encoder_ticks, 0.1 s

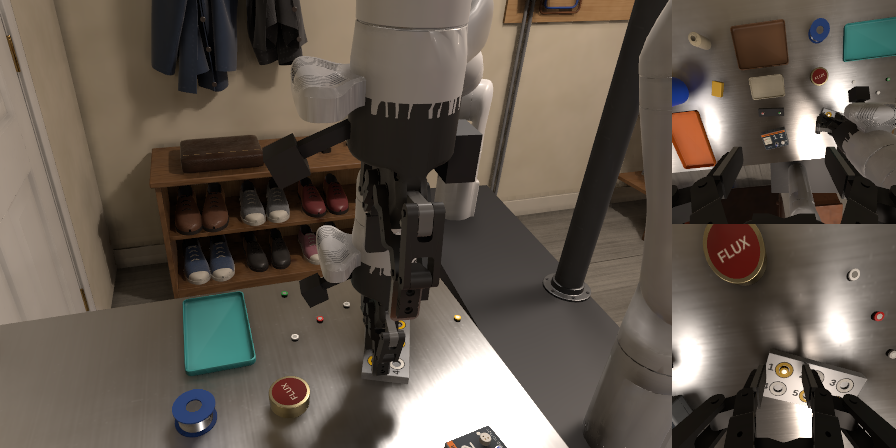R joints 60 60 1 38 -1 82 120, 394 256 37, 0 0 -100, 0 -100 0, 40. L joints 48 17 79 88 -17 89 -149, 429 395 259, 0 0 -100, 0 -100 0, 85. Camera 529 724 498, -14 -85 -50, -99 15 2
2735,2727,2054,2480,2041,2986,3410,40,2592,2243,2943,3045,1857,3060,349,85

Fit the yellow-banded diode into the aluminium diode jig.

2734,2720,2053,2448,2043,3023,3410,64,2592,2243,2943,3045,1857,3060,349,85
